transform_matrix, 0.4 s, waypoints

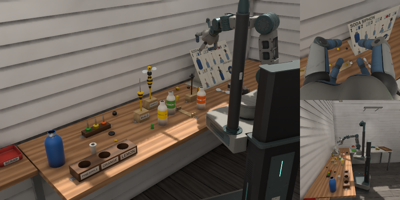R 620 -20 355, 77 -3 -64, -48 -69 -54, 70, tips 0 -44 158, 44 0 157, 0 45 157, -44 0 157. Base. Camera -1146 882 859, 87 -26 -41, -30 -95 -3
matrix: 0.427 -0.482 0.765 0.620 -0.726 -0.687 -0.027 -0.020 0.539 -0.544 -0.643 0.355; gripper: 0.070; thumb: 0.000 -0.044 0.158; index: 0.044 0.000 0.157; middle: 0.000 0.045 0.157; ring: -0.044 0.000 0.157
base: 0.000 0.000 0.000

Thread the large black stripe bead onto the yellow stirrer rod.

matrix: 0.426 -0.480 0.767 0.620 -0.726 -0.687 -0.027 -0.020 0.540 -0.545 -0.642 0.356; middle: 0.000 0.044 0.157; ring: -0.044 0.000 0.156
base: 0.020 0.001 0.078
